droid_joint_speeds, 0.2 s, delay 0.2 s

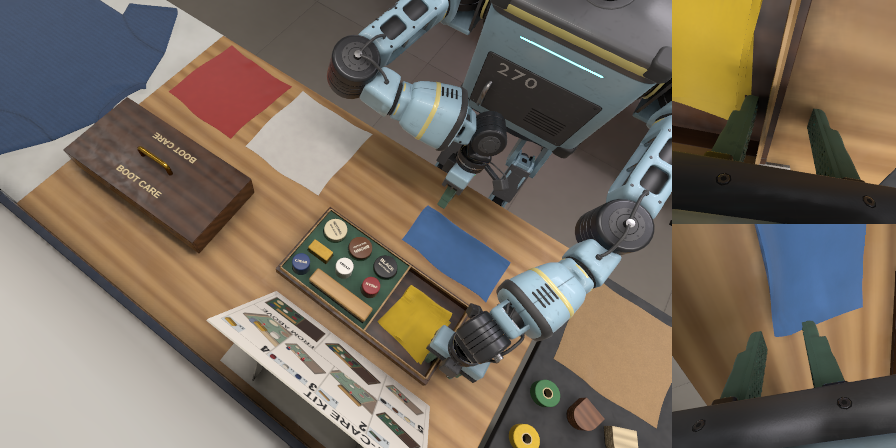R joints 102 18 -105 126 -119 86 25, 341 -38 79, 26 -1 -97, 97 -6 26, 33. L joints 94 4 -90 27 80 -68 -157, 680 147 20, 15 0 -99, 4 100 0, 45. Torso joints 467. Base. Camera 926 -31 969, -37 -19 -91, -56 82 6

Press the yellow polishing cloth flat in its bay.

[0.00, -0.01, 0.00, 0.00, 0.00, 0.00, 0.00, 0.70, 0.00, -0.02, 0.01, -0.06, 0.00, 0.03, -0.04, 0.59, 0.000, 0.000, 0.000, 0.00]
